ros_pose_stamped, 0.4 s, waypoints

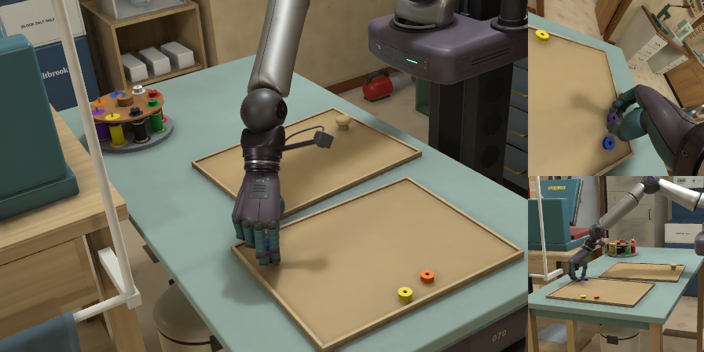R 653 328 810, 0 0 -100, 63 78 0, 14, tips 15 31 124, 23 60 125, 6 60 125, -10 40 61, -21 40 55. Base. Camera 1058 1156 1501, -38 -77 -51, -87 49 -10
pose: {position: {x: 0.6535, y: 0.3281, z: 0.8096}, orientation: {x: 0.332, y: 0.943, z: -0.001, w: 0.002}}
gripper: {position: 0.0142}
thumb: {thumb_x: 0.0152, thumb_y: 0.0311, thumb_z: 0.1240}
index: {index_x: 0.0235, index_y: 0.0603, index_z: 0.1252}
middle: {middle_x: 0.0058, middle_y: 0.0604, middle_z: 0.1249}
ring: {ring_x: -0.0096, ring_y: 0.0399, ring_z: 0.0612}
little: {little_x: -0.0206, little_y: 0.0399, little_z: 0.0548}
base: {forward: 0.0000, left: 0.0000, turn_left: 0.000}

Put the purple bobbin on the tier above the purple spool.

pose: {position: {x: 0.6582, y: 0.2923, z: 0.8981}, orientation: {x: 0.381, y: 0.925, z: -0.001, w: 0.002}}
gripper: {position: 0.0000}
thumb: {thumb_x: 0.0163, thumb_y: 0.0420, thumb_z: 0.1212}
index: {index_x: 0.0225, index_y: 0.0543, index_z: 0.1232}
middle: {middle_x: 0.0055, middle_y: 0.0548, middle_z: 0.1229}
ring: {ring_x: -0.0096, ring_y: 0.0408, ring_z: 0.0576}
little: {little_x: -0.0211, little_y: 0.0409, little_z: 0.0517}
base: {forward: 0.0000, left: 0.0002, turn_left: 0.000}
